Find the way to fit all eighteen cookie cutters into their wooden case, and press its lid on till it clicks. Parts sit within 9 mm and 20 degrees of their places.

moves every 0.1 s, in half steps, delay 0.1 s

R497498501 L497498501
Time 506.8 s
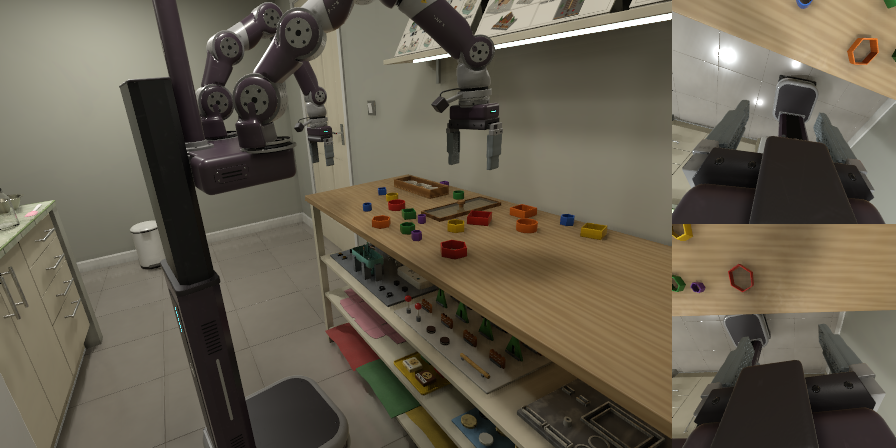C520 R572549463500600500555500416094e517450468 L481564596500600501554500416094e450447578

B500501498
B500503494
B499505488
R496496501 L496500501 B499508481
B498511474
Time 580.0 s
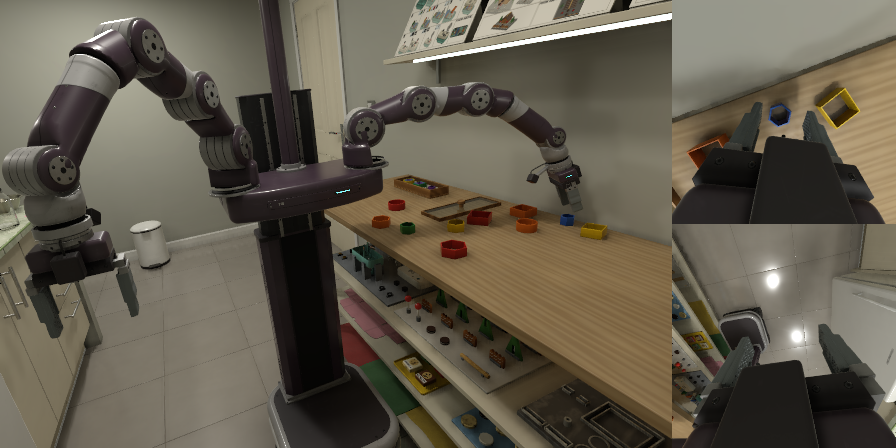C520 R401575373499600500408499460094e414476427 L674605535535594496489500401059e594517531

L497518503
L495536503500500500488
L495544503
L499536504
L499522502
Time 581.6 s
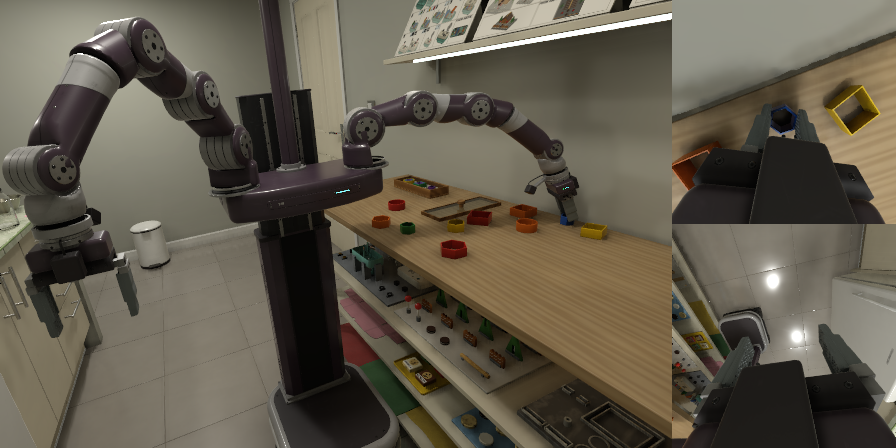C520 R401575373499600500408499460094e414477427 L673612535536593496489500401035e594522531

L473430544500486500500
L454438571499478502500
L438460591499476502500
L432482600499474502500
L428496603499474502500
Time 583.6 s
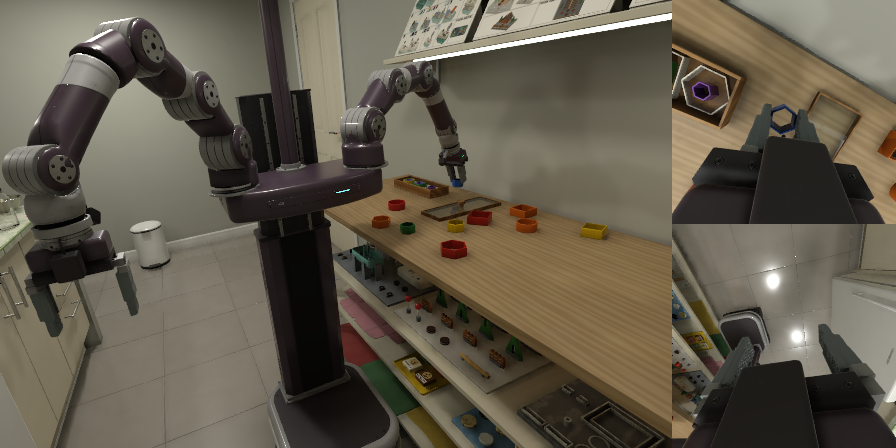C520 R400575373500600500408500460094e414477427 L609599631526593524568500427035e561499578

L429500601502474501500
L432500598502474501500
L442508582500480500500
L457514562500486500500
L476510534
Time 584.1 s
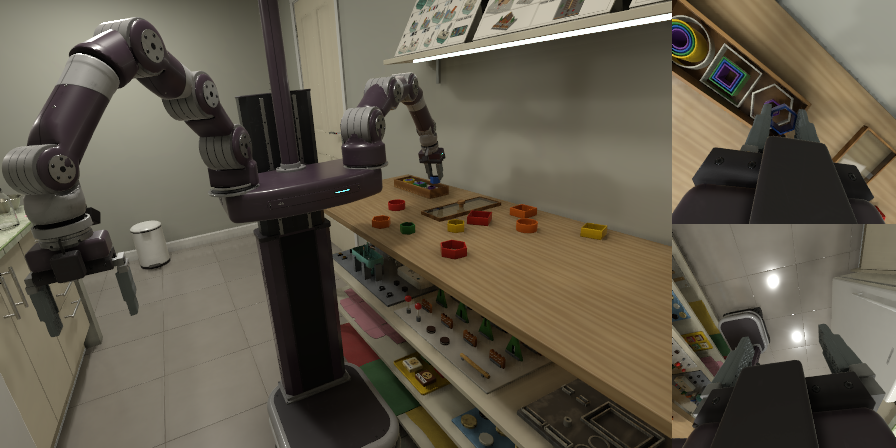C520 R400575373500600500408500460094e414477427 L594601654521594528581499441035e553508588

hold
hold
L501498498502500501500
hold
hold
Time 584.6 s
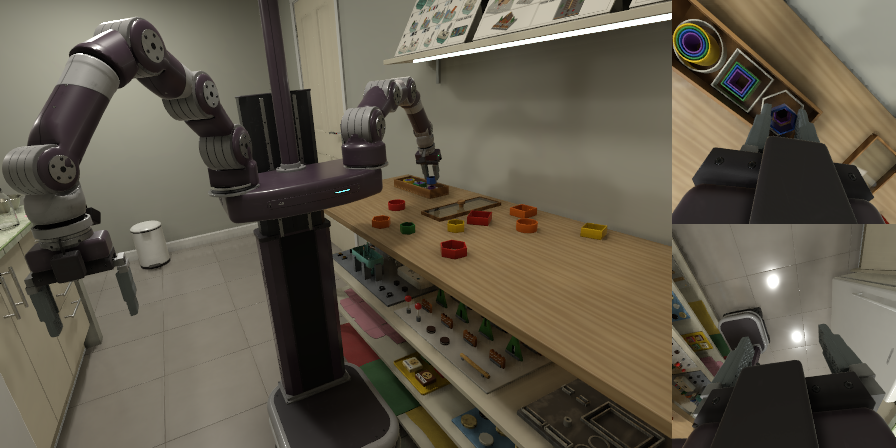C520 R400575373500600500408499460094e414477427 L593602655521593529581500442035e553509589

hold
L499508497
L499516496500498500500
L499520496
L501518498
L498526499
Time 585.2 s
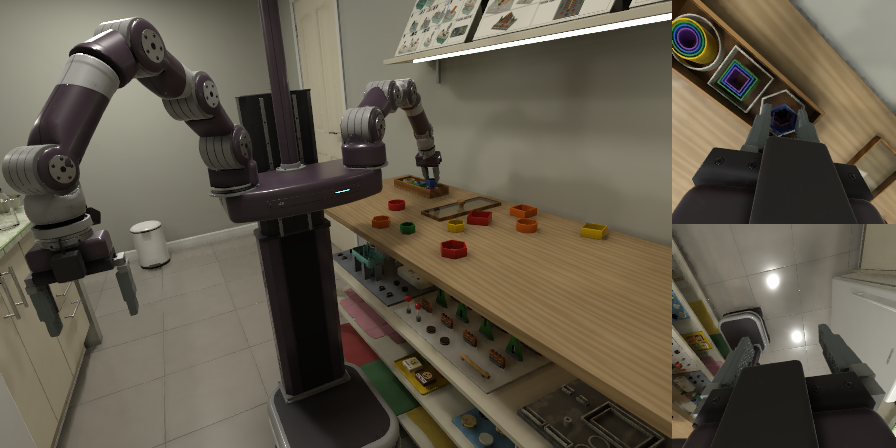C520 R400575373500600500408499460094e414477427 L593605655520593529582500442035e554512589

L498534499500502500500
L498532499
L500518500501500498514
L498508499500500500504
hold
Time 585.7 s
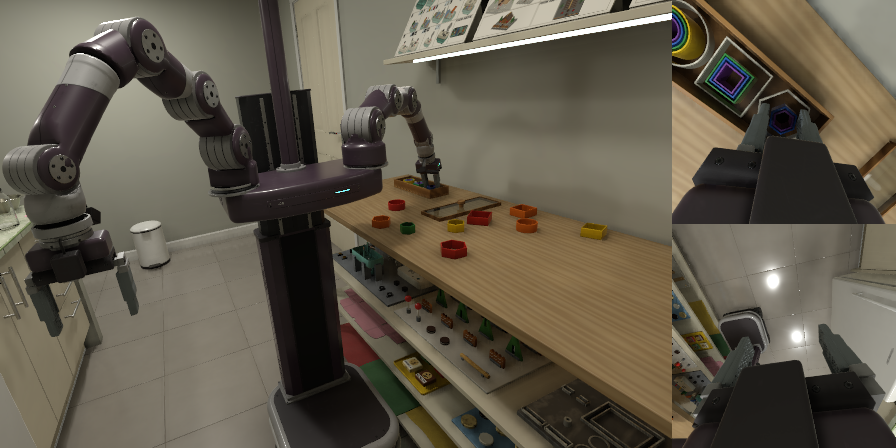C520 R400574373500600500408499460094e414477427 L593612655521593529581500442049e554517590

hold
L501494498
L501478498
L504462495
L521462469500502500500
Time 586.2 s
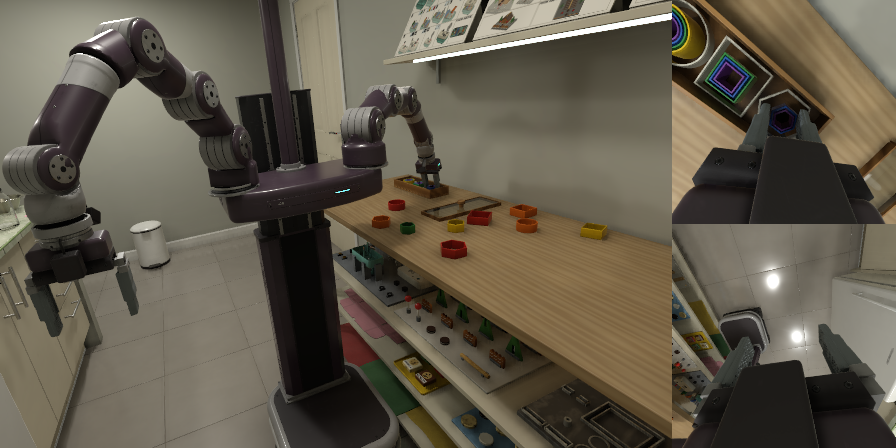C520 R400574373500600500408499460094e414477427 L593610655520594529581500442039e554514590

L540472435499504502536
L554484412497504501500
L561492402497504501500
L563498398497506503500
L563500398495506503500
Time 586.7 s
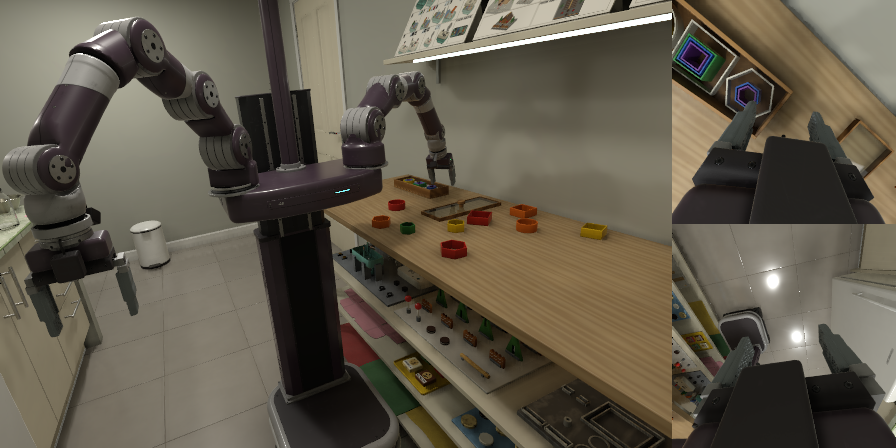C520 R400575373500600500408499460094e414477427 L605605636520594527579501439075e562503579

L562500400495506503500
L562500400
L565498399497506501500
L563500398495506503500
L562498400495506503500
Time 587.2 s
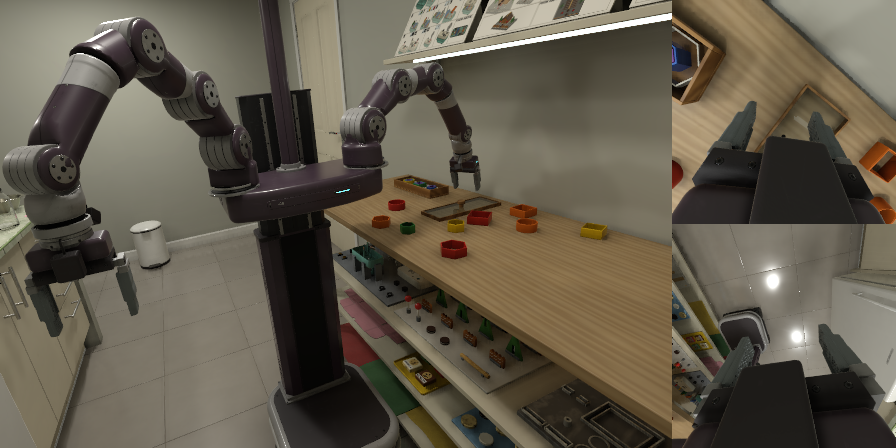C520 R400575373500600500408499460094e414477427 L622605610520595524576501435075e573501565

L562500400496506501500
L564500401496506501500
L562500400497506503500
L562498400
L562498400497506501500
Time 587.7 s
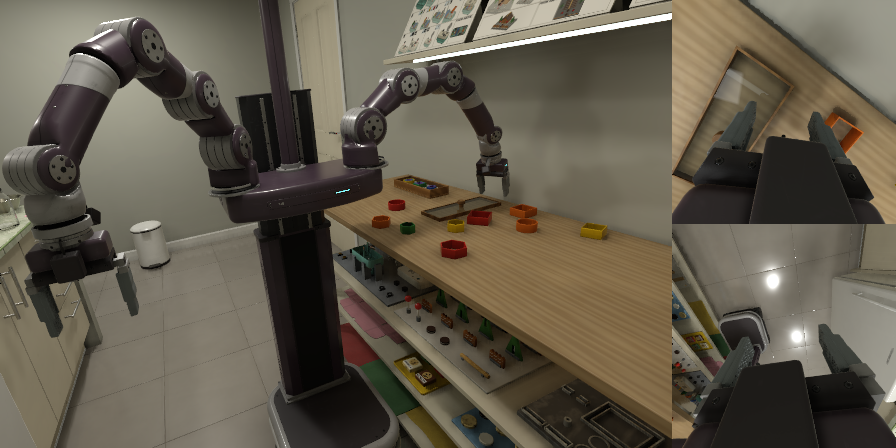C520 R401575373500600500408499460094e414477427 L638605585518596521573501432075e583502550

L564498401496506501500
L563498403496506501500
L561500402496506501500
L559500404497506501500
L552498418497504501500
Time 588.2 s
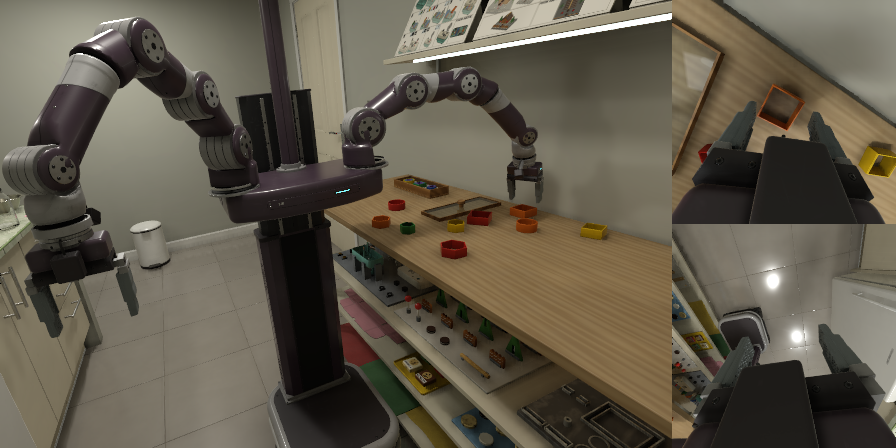C520 R401575373500600500408499460094e414477427 L655605559517597518570501429075e590510536

L542498436
L522500465498502499500
hold
hold
L497496503
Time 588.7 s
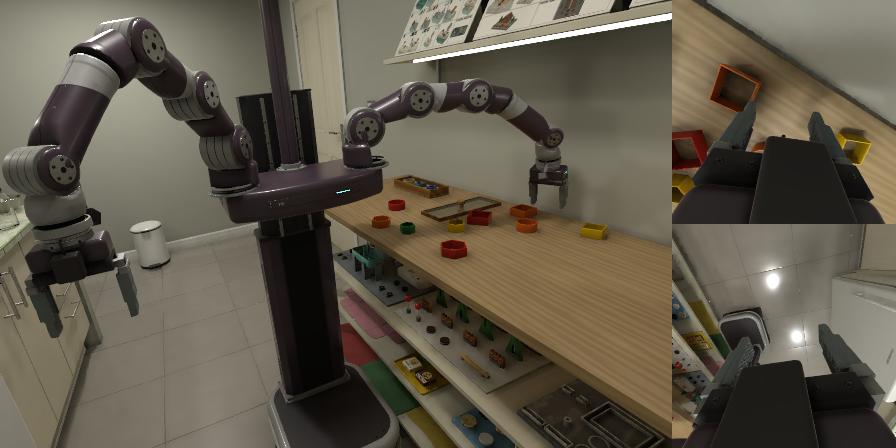C520 R401575373500600500408499460094e414476427 L662605547517597517569501427075e593515531

hold
hold
hold
L497496503
hold
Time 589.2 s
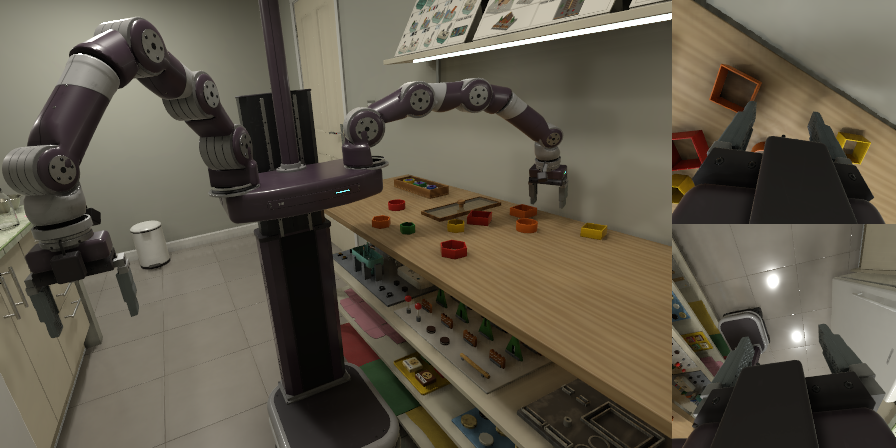C520 R401575373500600500408499460094e414477427 L662605547517597517569500427075e592514531

hold
hold
B501500500
B508500500
B522500500
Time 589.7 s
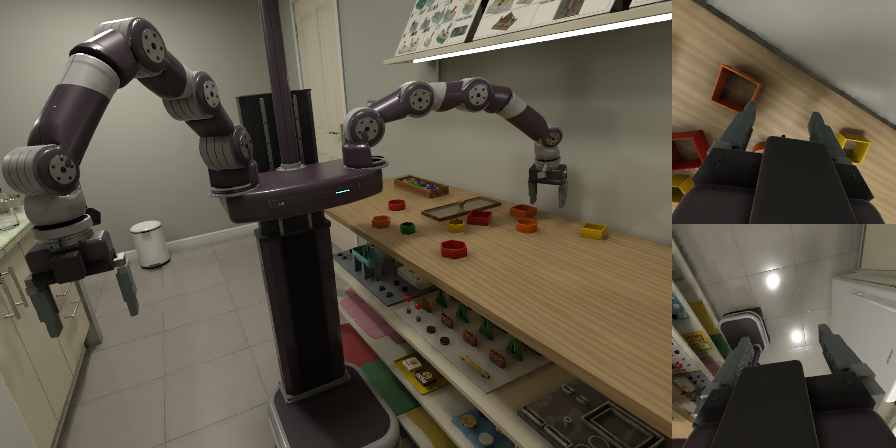C520 R401574373500600499408499460094e415477426 L662605547517597517569500427075e593514530

B537500501
B549500501
B556500501
B558500501
B555500501
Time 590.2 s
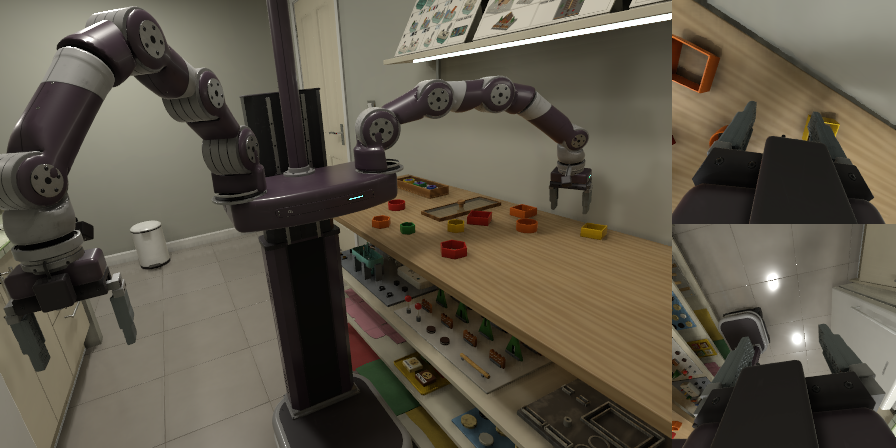C520 R412575349499600500409499460094e425477403 L672605524517597517569501428075e603514508

B546500500
B534500500
B519500500
hold
hold
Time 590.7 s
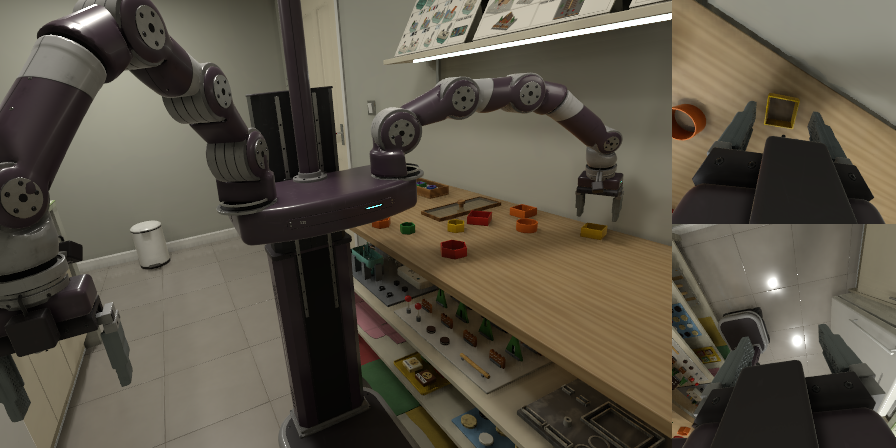C520 R417575336499600500409499460094e431476390 L678605511517597517569500428075e609514495

hold
hold
hold
hold
hold
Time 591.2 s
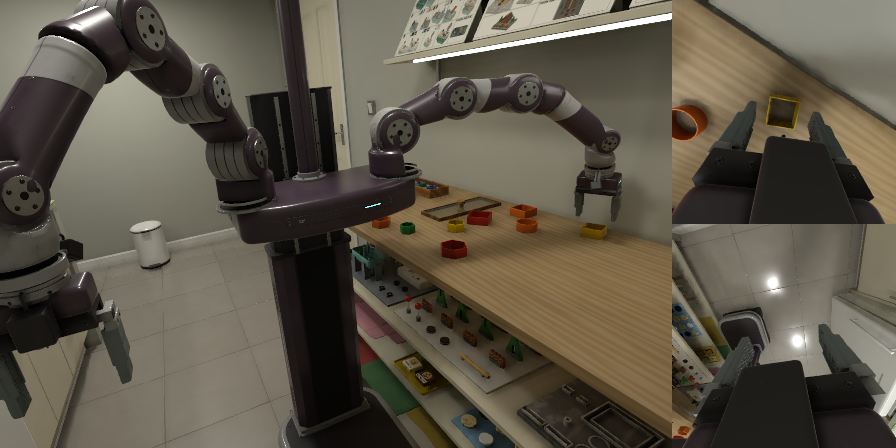C520 R418575335499600500409499460094e431477390 L678605511517597517569501428075e609514495

R497498503
hold
hold
L498518499
L496536501500500500488
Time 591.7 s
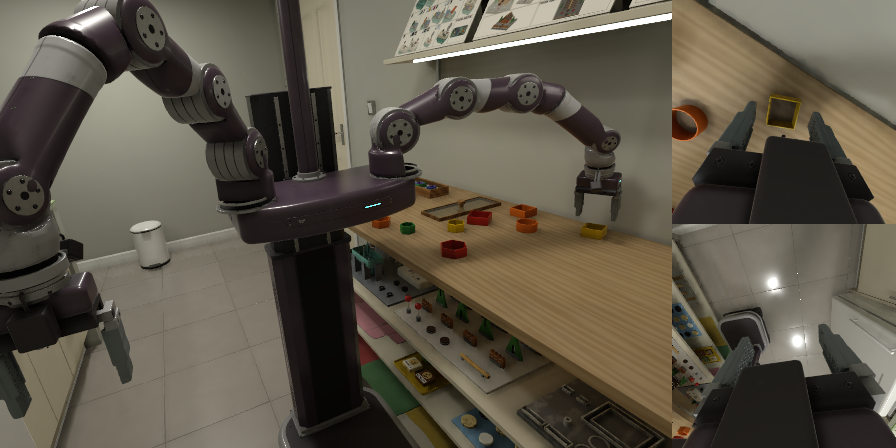C520 R417575336500600500409499460094e431477390 L678606511517597517569500428075e609515495

L496544501
L497536501
L497520501
hold
L497498501
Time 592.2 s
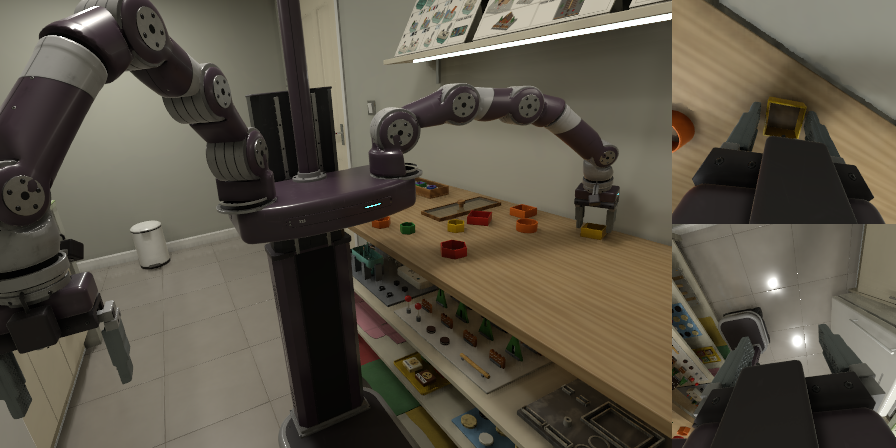C520 R418575336500600500409499460094e431477390 L678614511517597517569501428063e610521495

L497498501500502500484
hold
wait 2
L499496502501500498495
hold
L497490501
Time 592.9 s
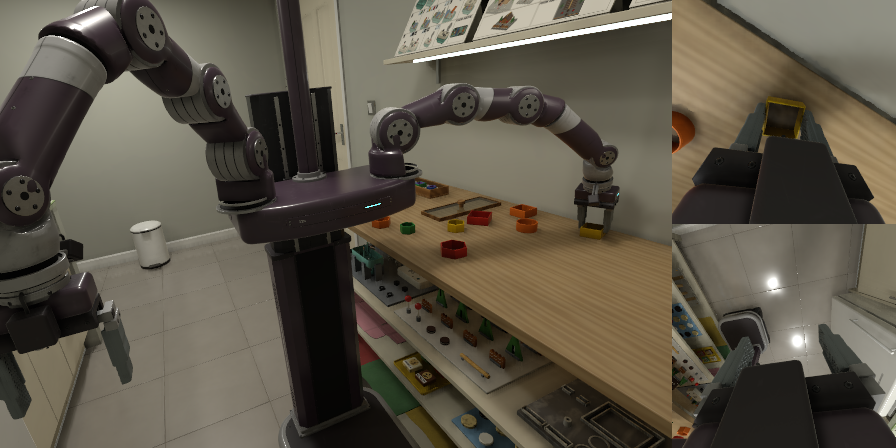C520 R417575336500600500409499460094e431477390 L678614512518597517568500427051e610521495

L494466504
L489442513498502499500
L472432541497504501500
L452438570499508502500
L439460589499508502500
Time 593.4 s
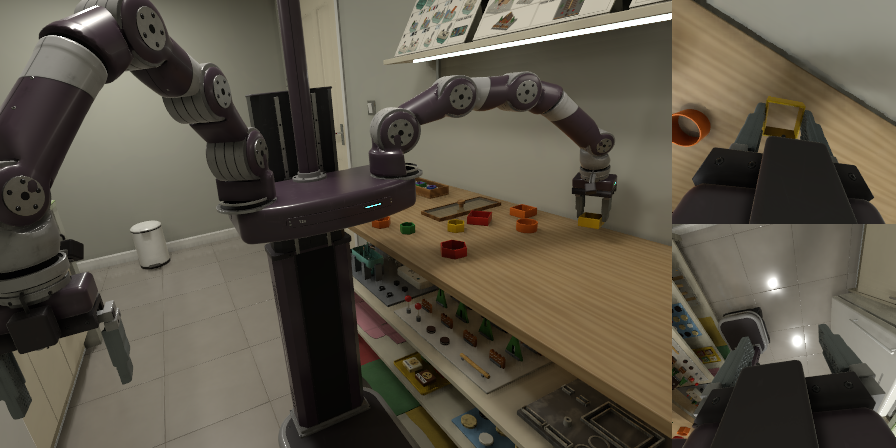C520 R418575336499600500409499460094e431477390 L674603517518597516567500426051e606507500

L434480598499508502500
L432494600500510500500
L431496602502510501500
L431498602502508501500
L433496602502508501500
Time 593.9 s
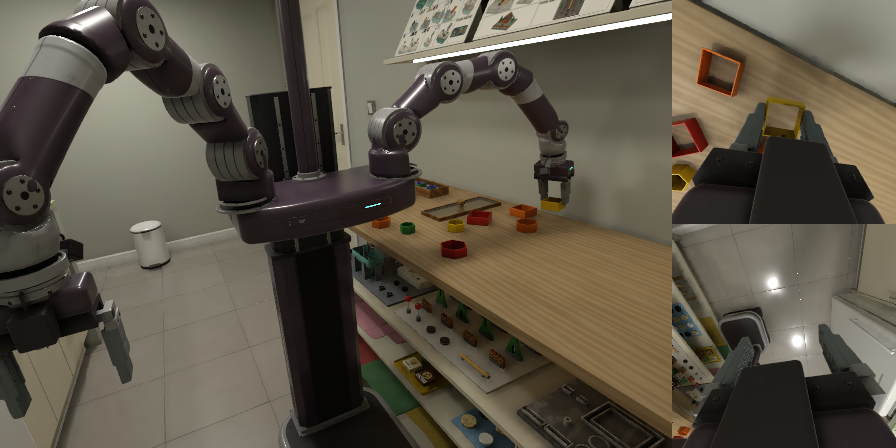C520 R417575336500600500409499460094e431477390 L658600542520597514560500420051e597499515

L431498602500510500500
L433498600500510500500
L433498600499508502500
L433498600501508503500
L432498600502508501500
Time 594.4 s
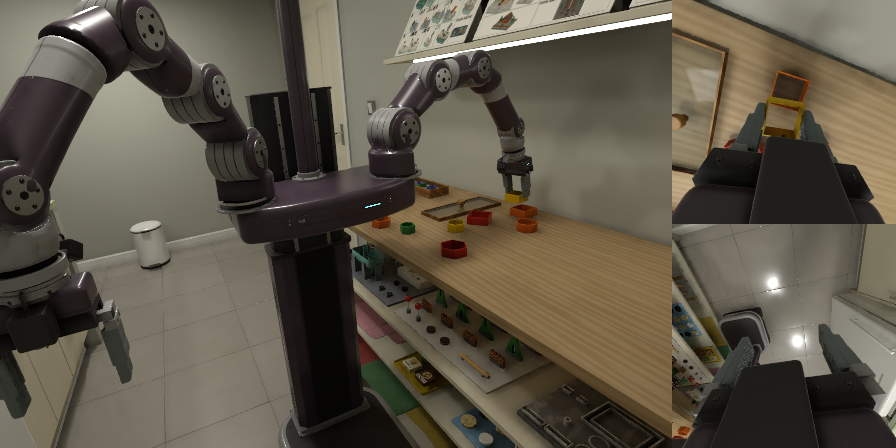C520 R417575336500600500409500460094e431477390 L641600568520597512553500415051e587498531

L432498600503510499500
L433498600500510500500
L434498598500508500500
L434498598502508501500
L435500596502508501500
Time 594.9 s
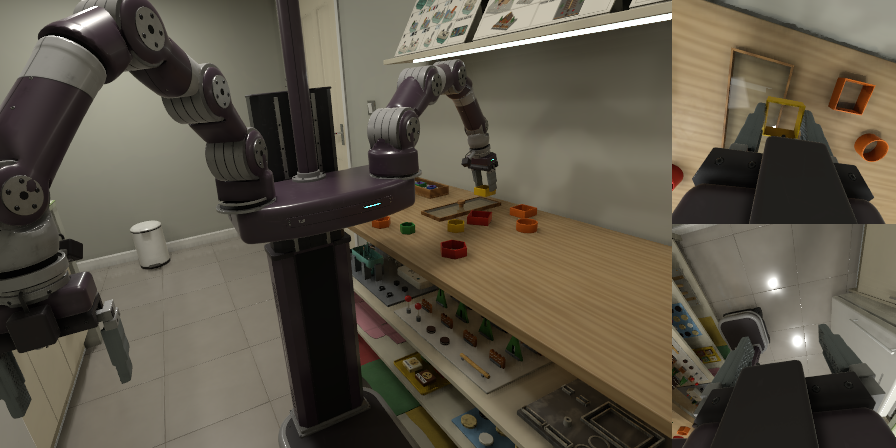C520 R417575336500600500409500460094e431477390 L623599594521597510546499411051e576504545

L446504581502506501500
L459510560503504499500
L479508533
L492502510
hold
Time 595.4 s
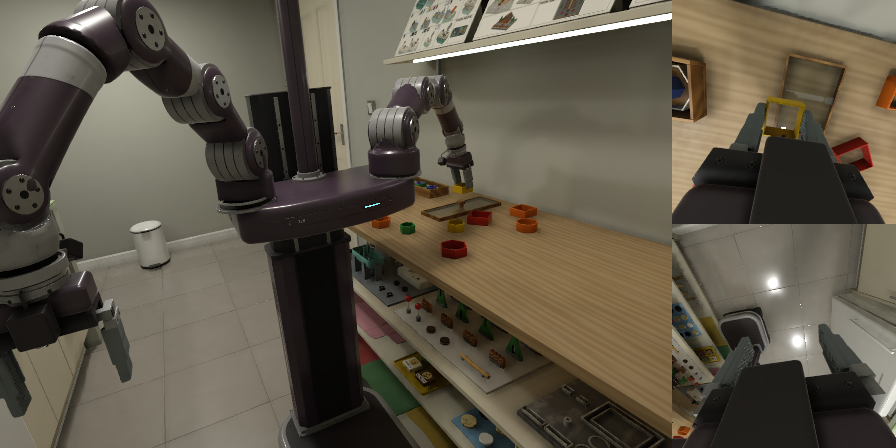C520 R417575336500600500409499460094e431477390 L613601610522597510542500409051e570511552

hold
hold
hold
L501500498
hold
hold
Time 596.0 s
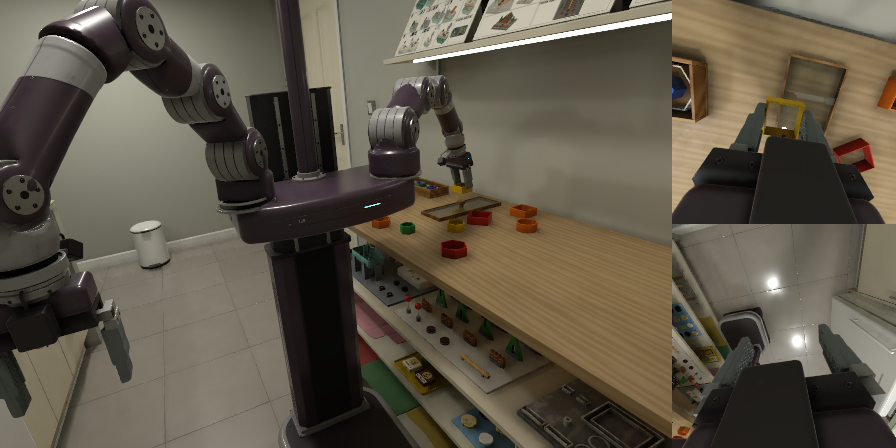C520 R417575336500600500409499460094e431477390 L613601609522597510542500409051e570511552

hold
B497500500
B489500500
B477500500
B464500500
B452500500
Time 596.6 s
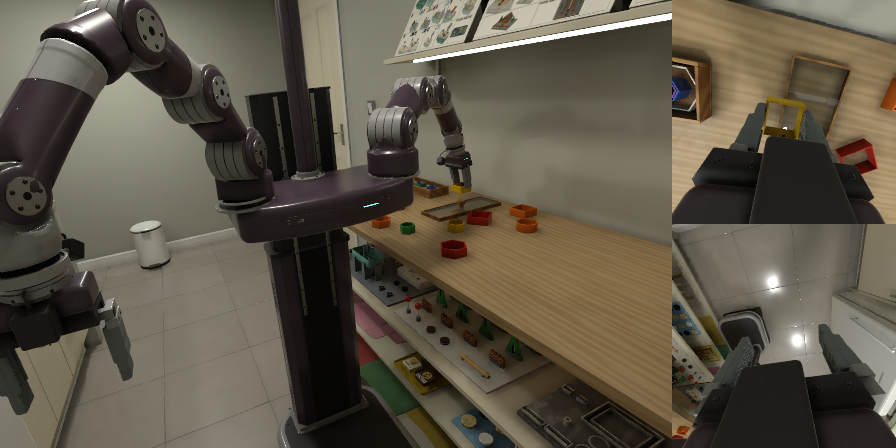C520 R415575340499600500409499460094e427476397 L611601614522597511542501409051e567511560

B444500500
B438500499
B434500499
B433499500
B435499500
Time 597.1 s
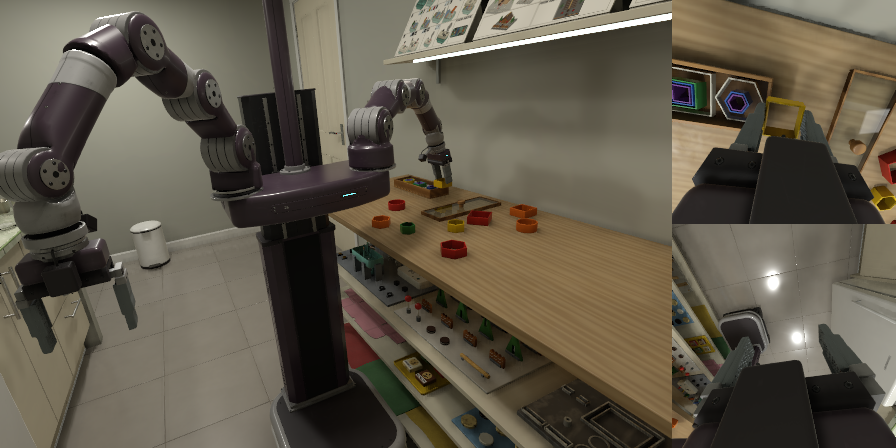C520 R402575370500600500408499460094e414477427 L598601643522597511542500409051e554511589

B440500500
B447500500
B456500500
L502496492 B468500499
B480500500
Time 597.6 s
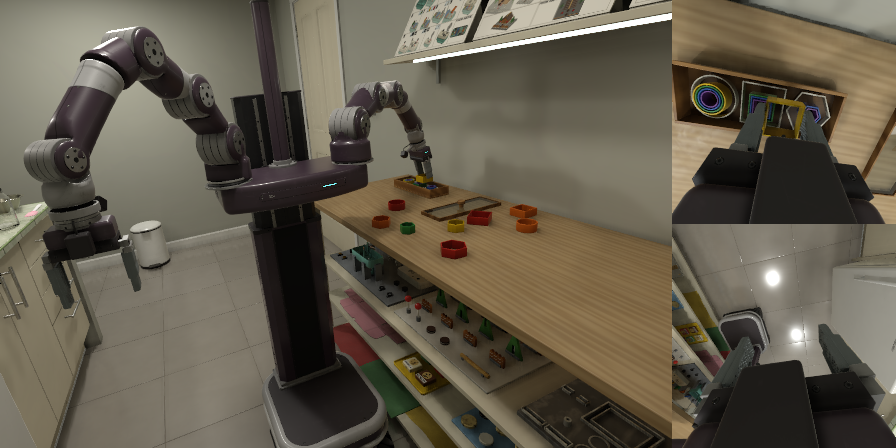C520 R391574396500600499408499460094e404477450 L587601669522597510542500409051e544510612

hold
hold
hold
hold
hold
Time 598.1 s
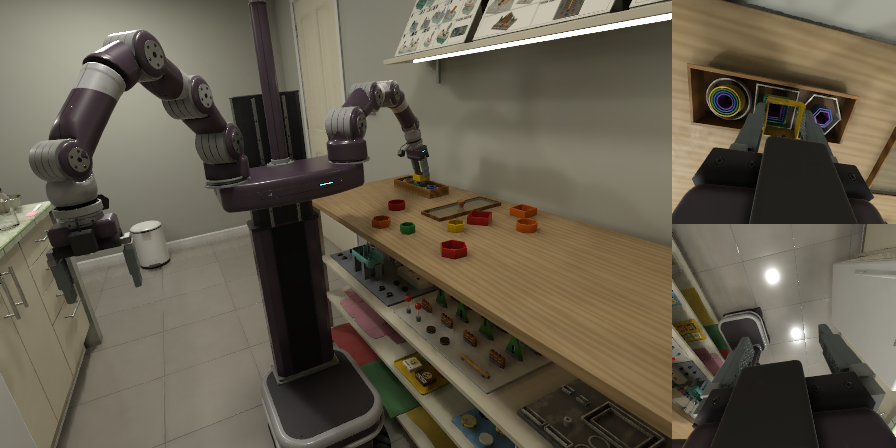C520 R390575397500600500408499460094e403477452 L586601671522597511542501409051e543510614

hold
hold
hold
L495502509500498500500
L489504520
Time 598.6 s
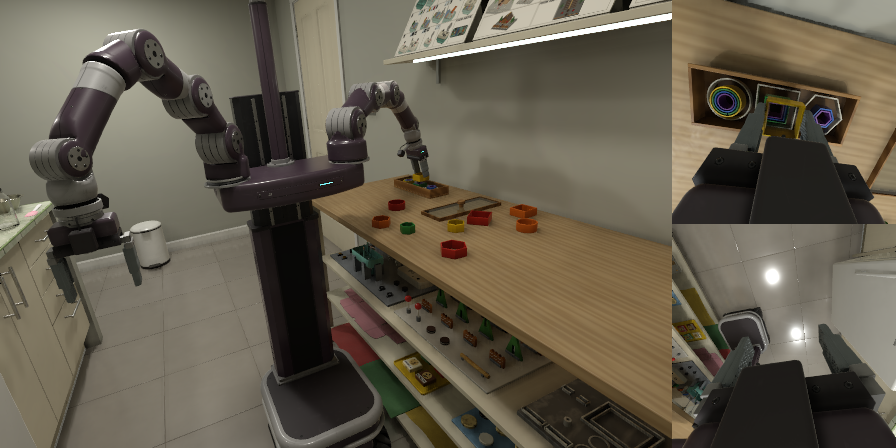C520 R390575398500600500408499460094e403477452 L585601671522597510542500409051e543511614

L491504516
L496500507
hold
hold
hold
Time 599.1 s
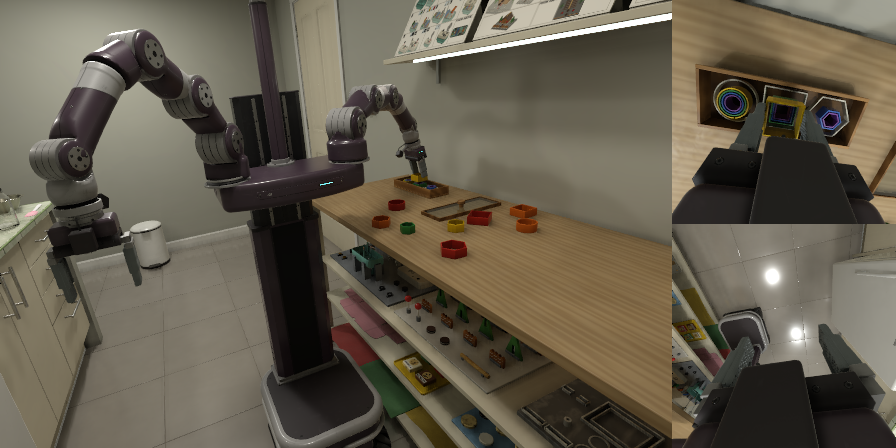C520 R389575398500600500408499460094e403477452 L584602674522597510542500409051e542513615

hold
L501508498
L501516496
L501518496
L501516498
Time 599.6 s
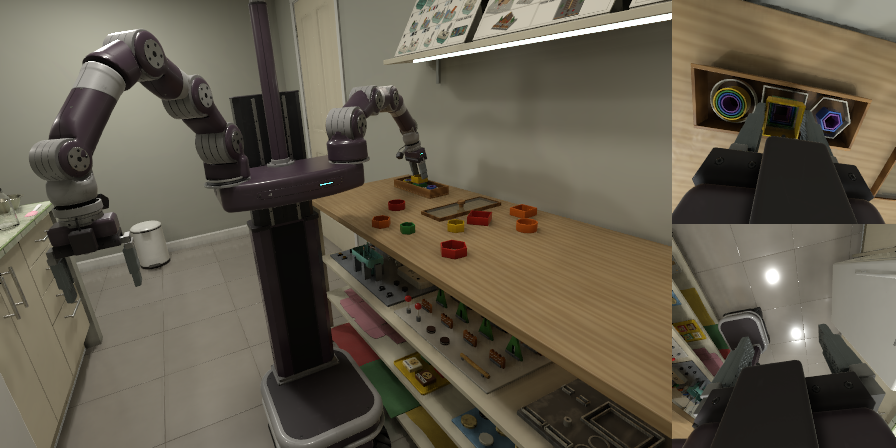C520 R390575398500600500408499460094e403477452 L584605674522597510542500409051e542515615

L501526498
L498534499
L498532499
L500518500500502500514
L500508500500502500505
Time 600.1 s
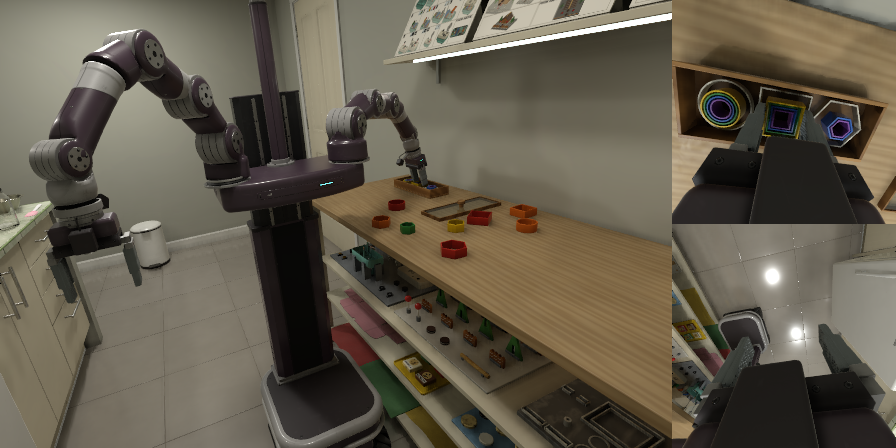C520 R390575398500600500408499460094e403477452 L584612674522597510542500409065e543521616

L501498498
L500478500
L502462494
L519462466
L540470435500498500528
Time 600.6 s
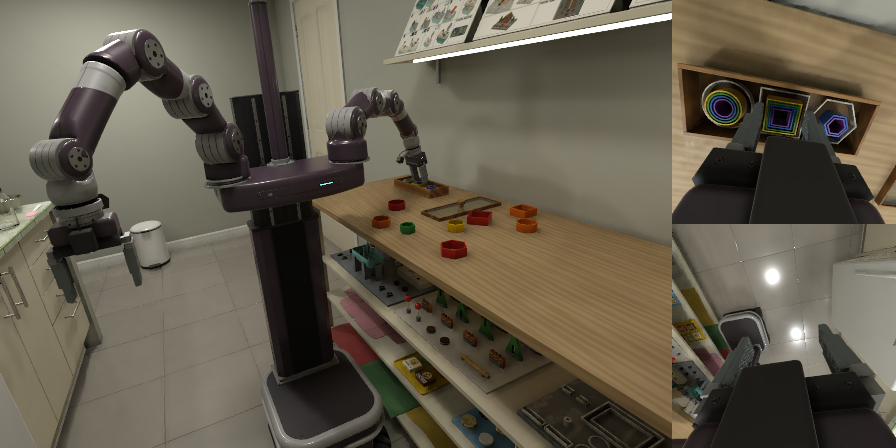C520 R389575398500600499408499460094e403477452 L586607672522597510542500409056e543515615

L554482412
L560492402
L563498398500500500500
L563498398
L562498400
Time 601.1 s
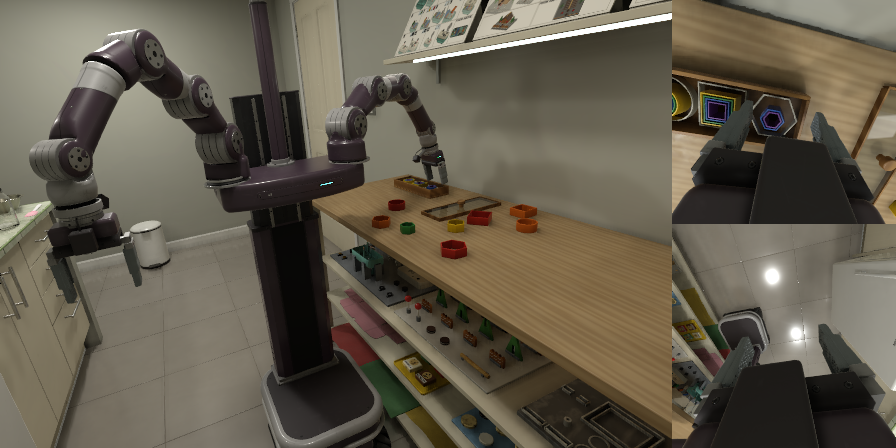C520 R390575398499600500408499460094e403477452 L601605647522597511543501410084e553504602

L562498400
L563498398498498499500
L563500398
L563500398
L562500400500500500500
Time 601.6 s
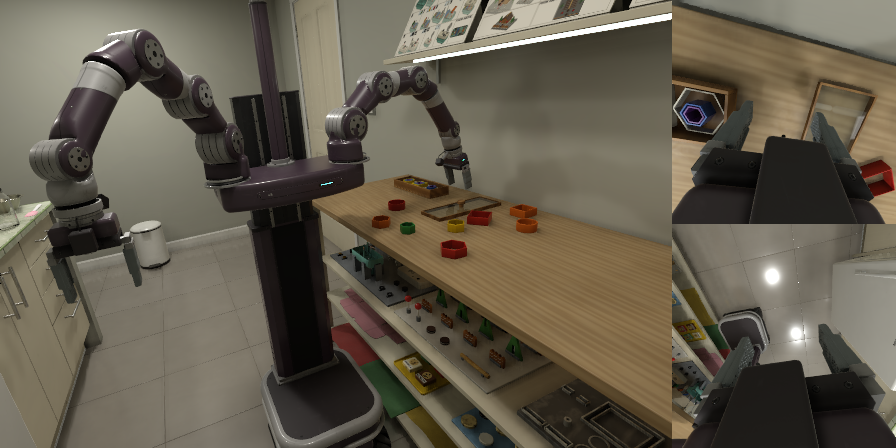C520 R390575398499600500408499460094e403477452 L618605621522597511544500410084e564501587

L561498402
L562498400
L562498400498500499500
L562500400
L561500402498498499500
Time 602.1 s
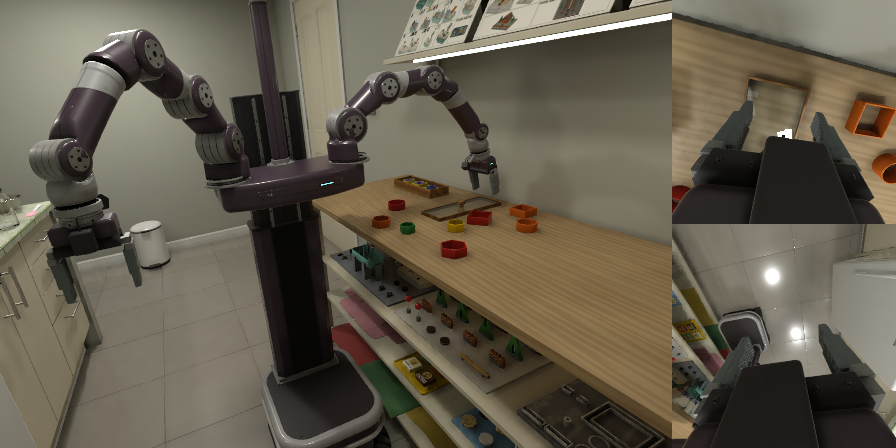C520 R390575398500600500408499460094e403477452 L634605595522597512544501410084e573503572

L562498400
L562498400
L561498404
L552500418
L540500437
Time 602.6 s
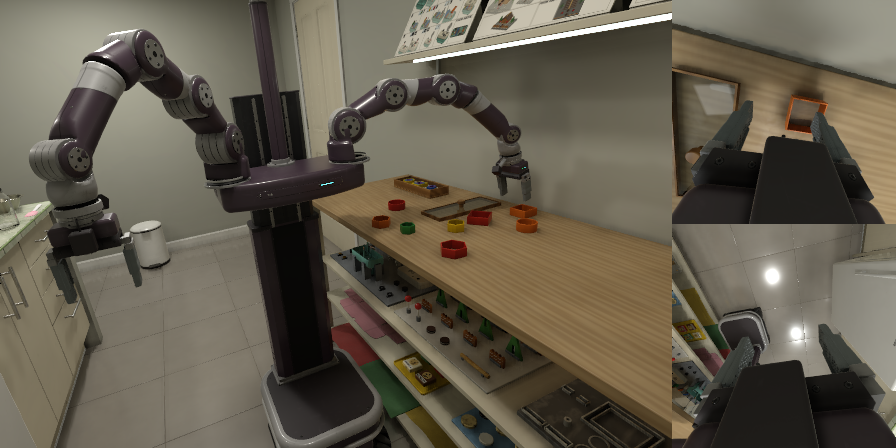C520 R390575398500600500408499460094e403477452 L650605570521597512545501411084e580512557

L522498465
hold
hold
L497498501
hold
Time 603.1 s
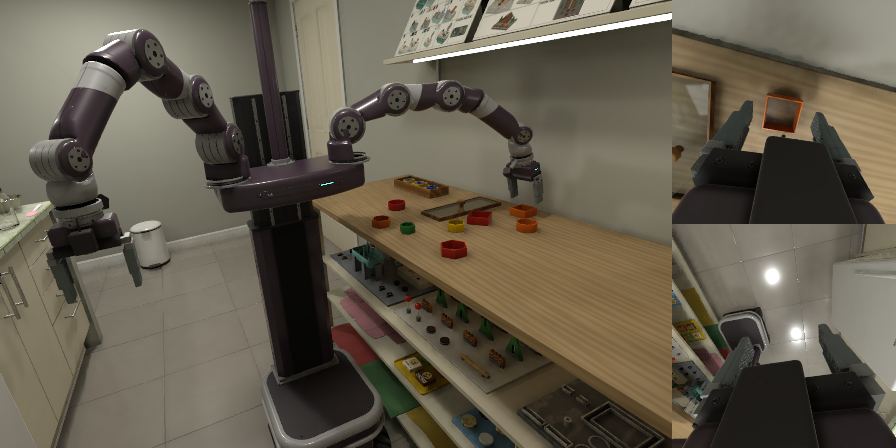C520 R390575398500600500408499460094e403476452 L653605566522597511545500411084e581514554

hold
hold
hold
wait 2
L497496503
L496496505
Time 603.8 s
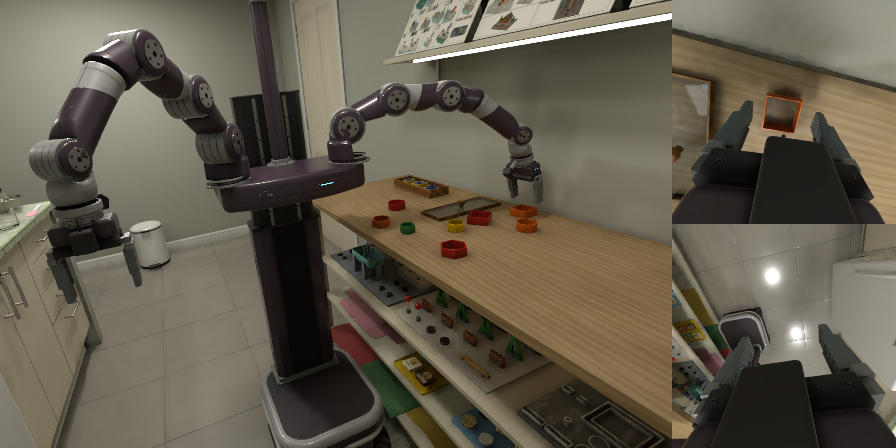C520 R390575398500600500408499460094e403477452 L653605566522597511545500411084e581514554

hold
hold
hold
L494518500
L490536499500500500487
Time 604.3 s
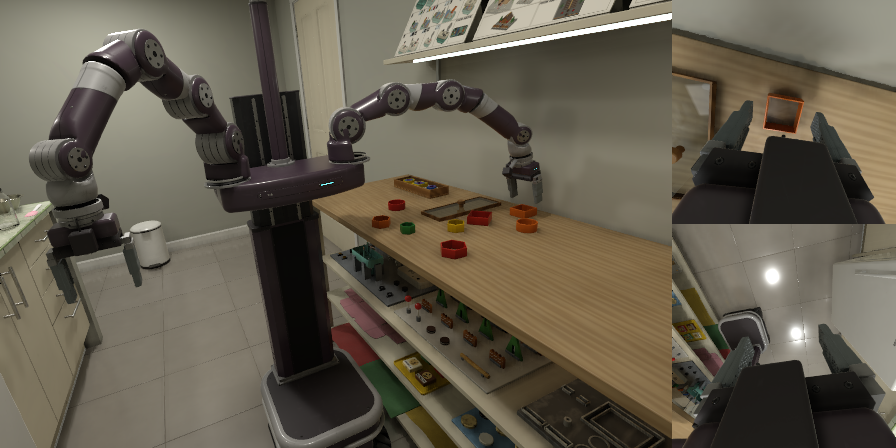C520 R390575398500600500408499460094e403477452 L653605566522597511545500411084e581515554

L492544499
L496536499500502500500
L497522501
hold
hold
